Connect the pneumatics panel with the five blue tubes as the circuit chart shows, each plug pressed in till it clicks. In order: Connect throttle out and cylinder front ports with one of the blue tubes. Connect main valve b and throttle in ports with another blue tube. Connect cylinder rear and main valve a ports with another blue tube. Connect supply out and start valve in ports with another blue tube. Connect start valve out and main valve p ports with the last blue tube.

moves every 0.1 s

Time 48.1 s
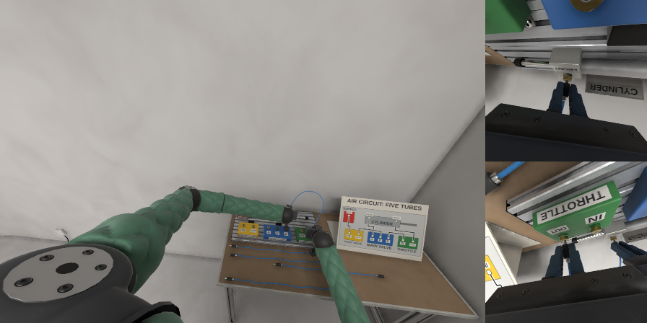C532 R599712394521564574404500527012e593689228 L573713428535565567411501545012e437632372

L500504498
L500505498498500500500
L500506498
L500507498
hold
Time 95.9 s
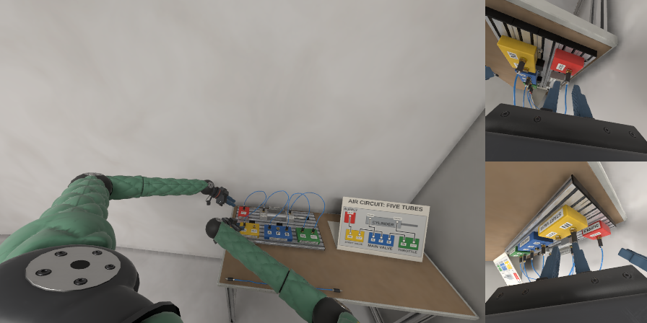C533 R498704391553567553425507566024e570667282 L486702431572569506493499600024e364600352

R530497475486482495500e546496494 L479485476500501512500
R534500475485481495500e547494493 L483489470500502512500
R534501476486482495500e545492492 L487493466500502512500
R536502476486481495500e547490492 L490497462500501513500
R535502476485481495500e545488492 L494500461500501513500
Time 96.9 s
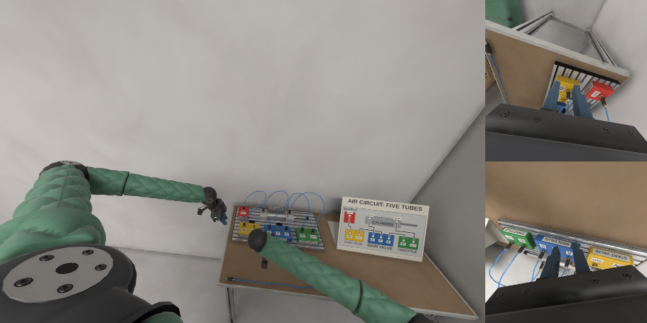C532 R535705365532586541410540486024e622655271 L475699394532595504498497600024e355587349

R536503477486481495500e536479492 L505507463500502512500
R537503476485481495500e534477492 L506507462500501512500
R538503476485481495500e533476491 L507507462500501513500
R538503476485482496500e531476491 L508507463500501513500
R538503476485481495500 L509508463500501513500
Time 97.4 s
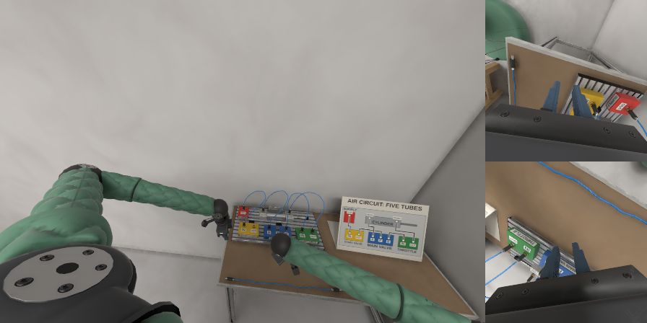C532 R555708353528592527426539445024e642642265 L479704374510599503501497600024e362594354

R537503477486481495500 L510508464500502512500
R537504477485482495500 L510508464499502512500
R538503477485482495500 L510508464500501512500
R537503477486482496500e521475494 L511508466500501512500e536523517
R538504477486481496500 L513507465500501513500
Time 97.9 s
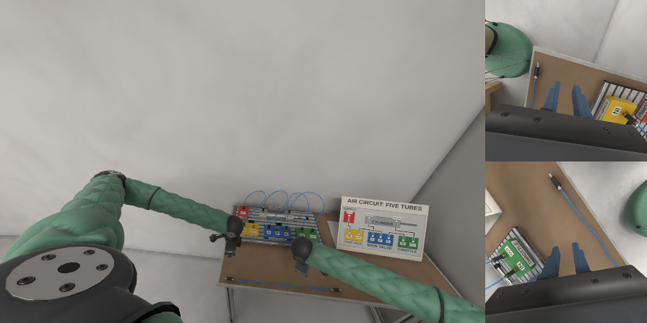C532 R575710341530595512455525414024e656629259 L484709356487599502505498600024e376605361

R538504478486481495500 L514506466500501513500
R537504478486482495500 L514506467500501512500
R533503479487484496500 L513506470500502511500
R529502482489486496500 L512505474500502510500
R520501487492490497500 L509503482500501507500
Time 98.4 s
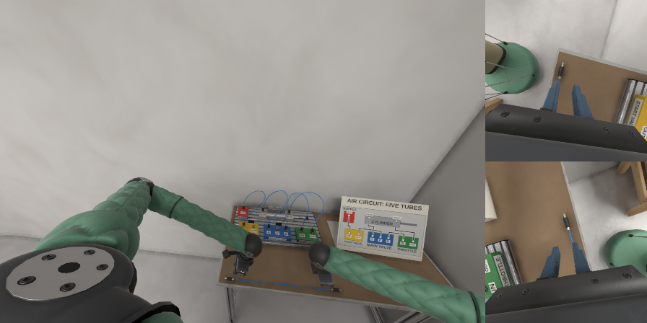C532 R593713331536593500487505401024e664619254 L491713340466594503508500600024e395618367

R513500492495494498500 L506501489500500504500
R506500496497497499500 L503499494
hold
L500499499
hold
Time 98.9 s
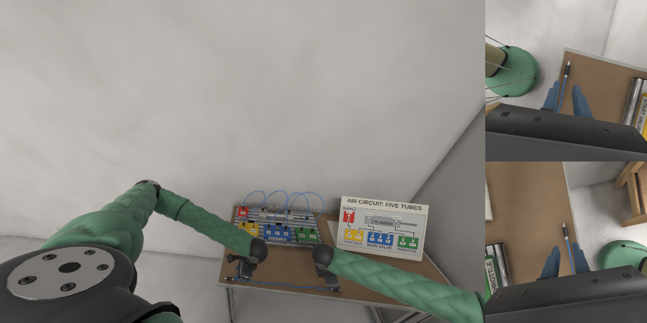C532 R597713329538593497493500400024e665617254 L492713337463593503508500600024e399621368

hold
hold
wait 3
R506507498500500494500 L494507499501500506500
R513516498500500488500e489505515 L487516500501500512500
R516522498499500487500e487507517 L484522500501500514500
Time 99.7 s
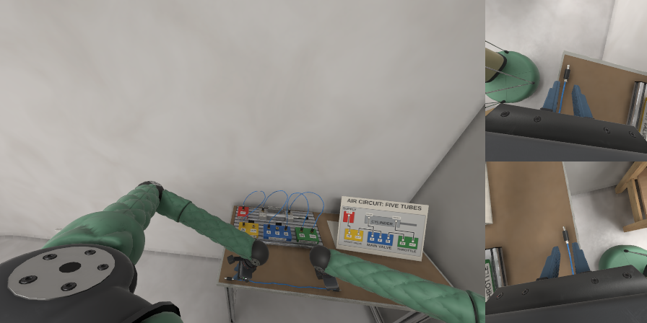C532 R600717329546589497493500400024e663618257 L490717338455589503508500600024e402623368

R517523498499500487500 L483524501502500514500
R516523497499501486500 L484522500502500514500e521513501
R514519497499501487500 L485518499502500513500
R509513498500500492500 L492513499501500508500
R503508498 L497509498
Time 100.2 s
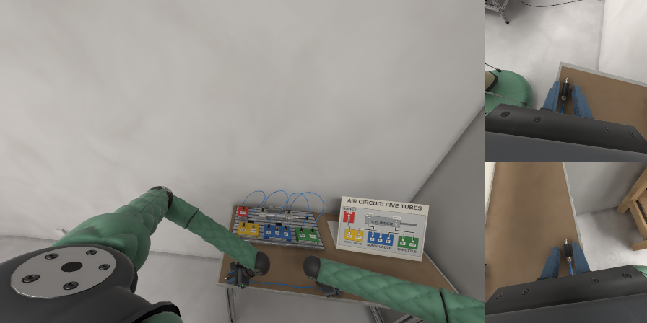C532 R607729328564577495492500400024e657623262 L482729338436577505507500600024e409630367

R500504498500500499500 L500504499
R500502498 L501502499
R500500499 L501500499
hold
R500500499500500500475 L501500499500500500476
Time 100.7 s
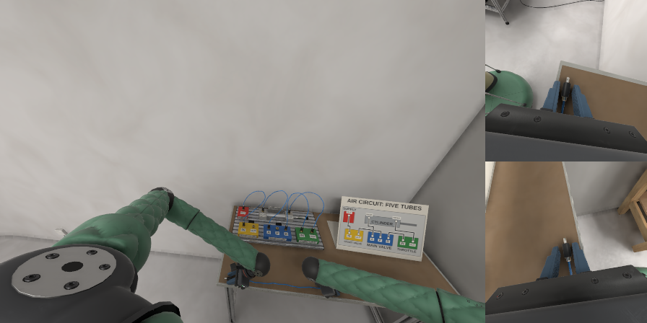C532 R607730329564576495492500400025e656624263 L482730338436576505508500600024e410630367

hold
hold
hold
hold
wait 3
R500496499 L501495499
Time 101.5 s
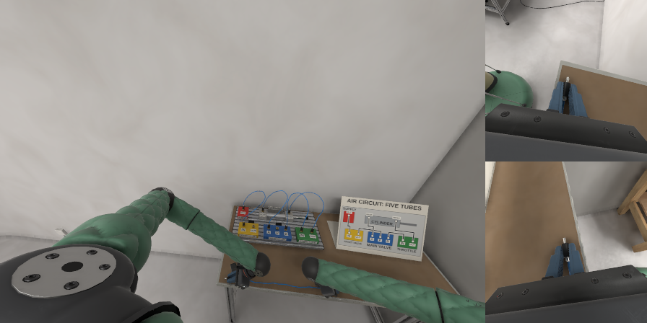C532 R607730329565576495492500400012e656624263 L482730338435576505508500600012e411631368

R500490500501500501500 L501490500
R499480502502502503500 L500480503501498497500
R497472506503505504500 L499472506503495495500
R494463512506509507500e508487499 L498463511504491492500
R493459516507512510500 L497459516505488489500
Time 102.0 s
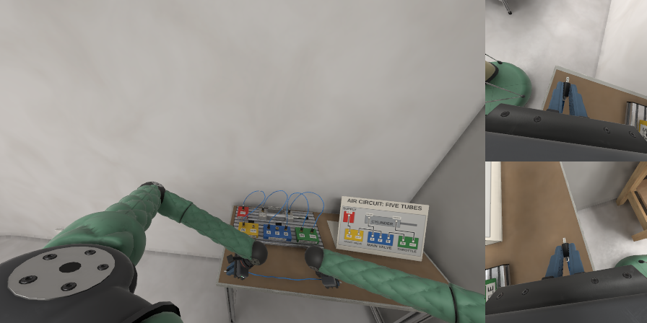C532 R605716333557582494482506402012e660620261 L481716342443582503498495600012e402624368

R491458521509515512500 L498458521506486487500e465469500
R489459524510516513500 L499459523506485486500e465468498
R488462524510516513500 L501462524507485485500e466471495
R486464525511517514500 L504464524507484484500e468474493
R481466525511517514500 L507466524507484484500e472476493
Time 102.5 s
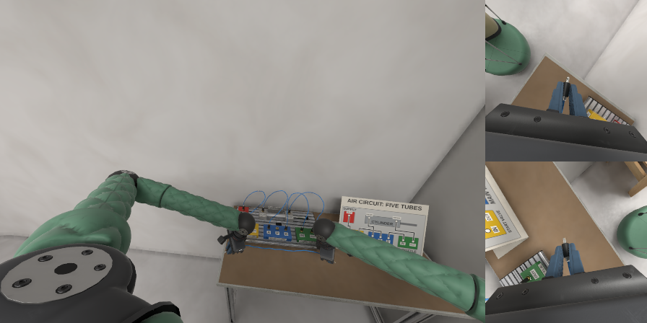C532 R598695346533594497450514414012e664616258 L482696355468595501466488593012e382607365

R478469525511517514500 L509468524507484484500
R475472526511517514500 L512471523507484484500
R473475526510516514500 L514475523507484484500
R472478526510516513500 L516478523507484485500
R470480526511517513500 L518480523507484485500
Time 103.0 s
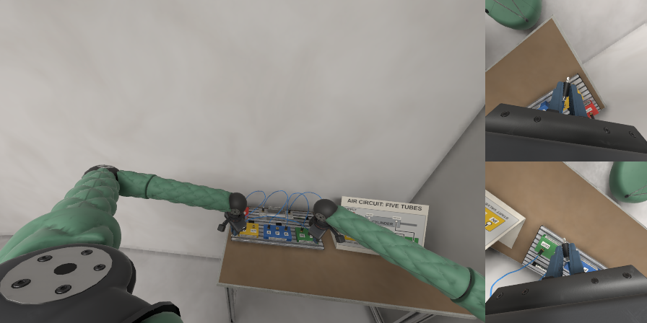C532 R583682361509599508423512437012e661621259 L490682369495600508437490577012e370598360

R468483526511517514500e486515509 L521483522508484484500
R466485527511517514500 L522485523508484483500
R465489527511517514500 L523488523508484484500
R464492527512516514500 L524491522508484484500
R465497527512515513500 L524497521508486484500e506509501
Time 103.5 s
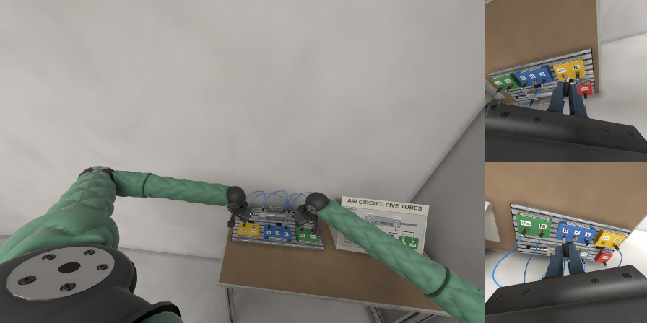C532 R564676376488595529406499466012e652631263 L502676382519595525416503553012e368598358

R466503527513515512500 L524503521509487485500e508512502
R471514525516512510500 L521514520513489487500
R479524522518508506500 L518525518516492490500
R487535519521504502500 L514535516519496493500
R494542517523502500500e480534480 L510542516522498496500
